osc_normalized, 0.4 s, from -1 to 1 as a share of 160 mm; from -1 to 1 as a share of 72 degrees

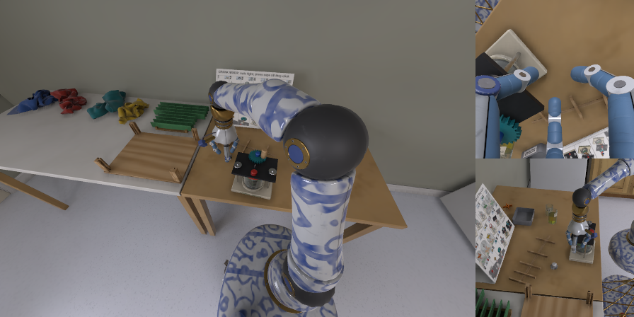R 432 254 141, 0 1 -100, 96 28 1, 44, tips 0 -30 147, 26 15 147, -26 15 147. Base. Camera 16 160 624, 63 7 -77, 11 -99 0

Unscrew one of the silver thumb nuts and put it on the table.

[-0.236, -0.225, 0.163, -0.003, -0.006, -0.204, 0.38, 0.000, 0.000, 0.000, 0.000, 0.000, 0.000, 0.000, 0.000, 0.000, 0.000, 0.000, 0.000]
